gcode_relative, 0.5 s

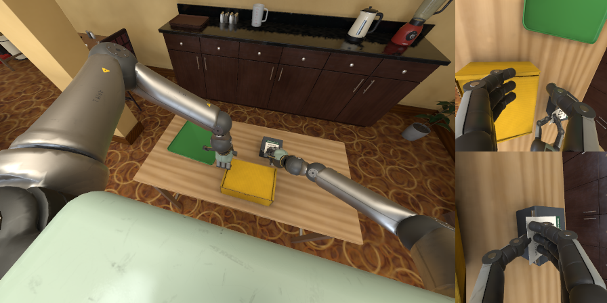R 629 -93 87, 62 34 -70, 75 -1 66, 2, tips 0 -9 143, 23 5 145, 0 11 147, -23 16 145. L 498 125 163, 30 0 -95, 95 -1 30, 50, tips 0 34 145, 23 -33 147, 0 -33 147, -23 -33 147. Base. Head 16 56. Camera 123 19 803, 53 15 -83, 27 -96 0

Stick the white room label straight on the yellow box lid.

T1 G91 G1 X-9.3 Y0.2 Z48.0 A-0.3 B-0.3 C-0.1 S0.0
T1 M100 (thumb) 0.0 -3.5 2.5
T1 M100 (index) 0.0 1.1 0.6
T1 M100 (middle) 0.0 -1.4 -0.6
T1 M100 (ring) 0.0 0.4 0.7
T2 G91 G1 X0.0 Y0.0 Z0.0 A0.0 B0.0 C0.0 S49.9
